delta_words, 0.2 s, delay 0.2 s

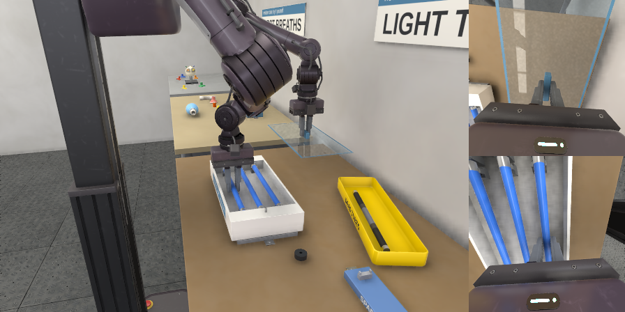R -15 427 822, 0 100 0, -98 0 -20, 14. L 245 373 1128, 0 100 0, 98 0 19, 12. Base. Camera 483, -1 38 93, 100 3 0

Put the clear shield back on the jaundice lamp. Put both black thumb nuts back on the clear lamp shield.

R down 6 near 1 tipaway 0 close 14 L right 2 down 1 away 1 tipaway 0 close 12 B500500500
